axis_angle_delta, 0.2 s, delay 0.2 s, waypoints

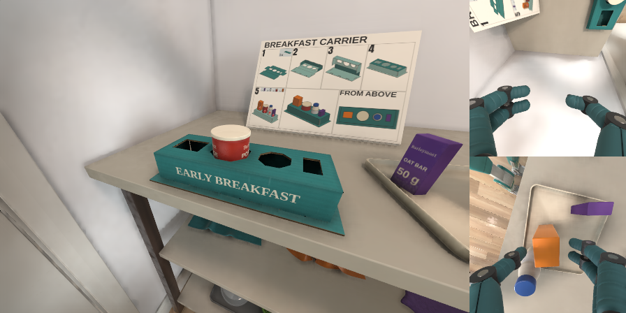R 419 -254 110, 2 2 -100, 91 40 3, 65, tips 0 -42 146, 12 41 146, -12 40 147. L 567 192 435, 21 53 -82, -98 12 -18, 49, tips 0 34 131, 12 -32 132, -12 -33 132. Base. Head 20 28. Camera 188 31 169, 83 30 -47, 34 -94 0

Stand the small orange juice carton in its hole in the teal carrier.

right position: 0.0 0.0 -1.6; rotation: -0.36 -0.01 -0.93 0.6; gripper: 6.6; thumb: 0.0 0.0 0.0; index: 0.0 0.0 0.0; middle: 0.0 0.0 0.0
left position: 0.0 0.0 0.0; rotation: -0.94 -0.35 -0.01 0.4; gripper: 5.0; thumb: 0.0 0.0 0.1; index: 0.0 0.0 0.0; middle: 0.0 0.0 -0.1
base: 0.0 0.0 0.0
head: 0.2 0.0
